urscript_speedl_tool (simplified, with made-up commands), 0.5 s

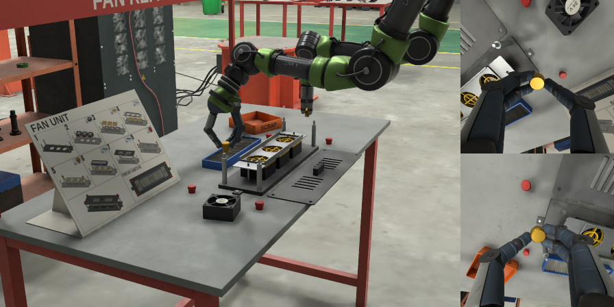R 254 517 1982, 0 100 0, -14 0 -99, 14, tips 0 -16 144, 12 17 147, -12 12 145. L -21 498 1560, 1 100 0, -93 1 -36, 14, tips 0 18 145, 12 -14 145, -12 -13 144. Base. Camera 647, 0 32 95, 100 1 0

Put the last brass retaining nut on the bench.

right: speedl(in_tool([0.028, -0.056, 0.155, 0.00, 0.00, 0.00]), a=5)
right: rq_move(255)
right: set_thumb([0.000, 0.000, 0.000])
right: set_index([0.000, 0.000, 0.000])
right: set_middle([0.000, 0.000, 0.000])
left: speedl(in_tool([0.029, 0.048, 0.182, 0.00, 0.01, 0.25]), a=5)
left: rq_move(255)
left: set_thumb([0.000, 0.000, 0.000])
left: set_index([0.000, 0.000, 0.000])
left: set_middle([0.000, 0.000, 0.000])
set_base([0.000, 0.000, 0.000])
